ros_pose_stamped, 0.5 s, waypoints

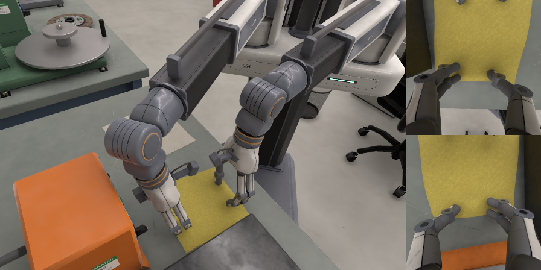R 617 -269 879, -11 21 -97, 78 63 5, 48, tips 0 -33 146, 12 32 146, -12 32 146. L 535 -163 884, 20 -13 -97, -76 -65 -7, 48, tips 0 33 146, 12 -32 147, -12 -32 147. Camera 900 -182 1414, -70 -9 -70, -19 98 6
right_pose: {position: {x: 0.6167, y: -0.2690, z: 0.8793}, orientation: {x: -0.426, y: -0.897, z: -0.073, w: 0.093}}
right_gripper: {position: 0.0477}
right_thumb: {thumb_x: 0.0000, thumb_y: -0.0330, thumb_z: 0.1457}
right_index: {index_x: 0.0115, index_y: 0.0317, index_z: 0.1464}
right_middle: {middle_x: -0.0115, middle_y: 0.0319, middle_z: 0.1464}
left_pose: {position: {x: 0.5353, y: -0.1633, z: 0.8836}, orientation: {x: 0.900, y: -0.420, z: 0.118, w: 0.017}}
left_gripper: {position: 0.0479}
left_thumb: {thumb_x: 0.0000, thumb_y: 0.0334, thumb_z: 0.1459}
left_index: {index_x: 0.0115, index_y: -0.0315, index_z: 0.1467}
left_middle: {middle_x: -0.0115, middle_y: -0.0315, middle_z: 0.1467}

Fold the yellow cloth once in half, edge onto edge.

right_pose: {position: {x: 0.6162, y: -0.2691, z: 0.8763}, orientation: {x: -0.426, y: -0.897, z: -0.076, w: 0.092}}
right_gripper: {position: 0.0509}
right_thumb: {thumb_x: 0.0000, thumb_y: -0.0357, thumb_z: 0.1465}
right_index: {index_x: 0.0115, index_y: 0.0321, index_z: 0.1464}
right_middle: {middle_x: -0.0115, middle_y: 0.0321, middle_z: 0.1464}
left_pose: {position: {x: 0.5356, y: -0.1635, z: 0.8790}, orientation: {x: 0.900, y: -0.420, z: 0.118, w: 0.018}}
left_gripper: {position: 0.0480}
left_thumb: {thumb_x: 0.0000, thumb_y: 0.0336, thumb_z: 0.1461}
left_index: {index_x: 0.0115, index_y: -0.0316, index_z: 0.1469}
left_middle: {middle_x: -0.0115, middle_y: -0.0316, middle_z: 0.1469}
